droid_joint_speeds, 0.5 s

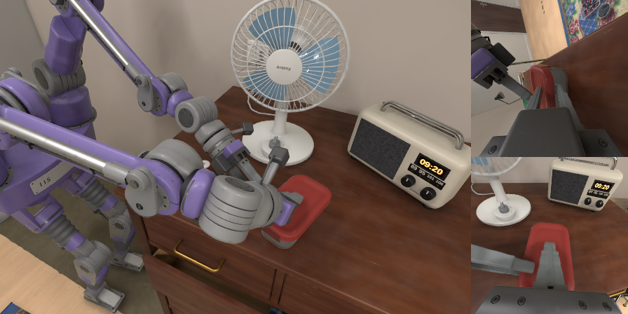R joints 6 58 85 56 70 94, 749 -75 942, 34 74 -58, 91 -42 0, 0. L joints -18 34 115 10 24 -105, 691 -89 922, 77 -36 -53, -49 21 -85, 30. Torso joints 268. Camera 747 -486 1375, -23 73 -64, 95 31 2

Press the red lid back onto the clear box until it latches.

[0.00, 0.01, -0.05, 0.00, 0.00, 0.00, 0.99, 0.00, 0.01, 0.00, 0.00, 0.00, 0.00, 0.62, 0.001]
